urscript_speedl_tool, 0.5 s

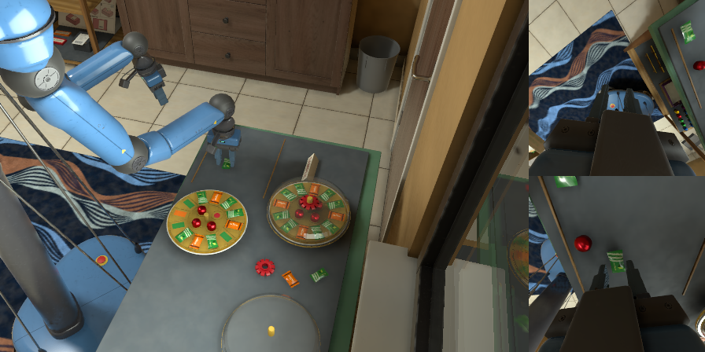R -116 1175 1124, 0 100 0, 98 0 -18, 34. L -338 1090 1332, 19 98 9, 51 -2 -86, 30. Base. Camera 1211, 0 74 67, 100 0 0

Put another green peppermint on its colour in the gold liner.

speedl(in_tool([0.001, -0.001, 0.022, 0.00, 0.00, 0.00]), a=5) # right
rq_move(173) # right
speedl(in_tool([0.000, 0.000, 0.000, 0.00, 0.00, 0.00]), a=5) # left
rq_move(173) # left
set_base([0.000, 0.000, 0.000])
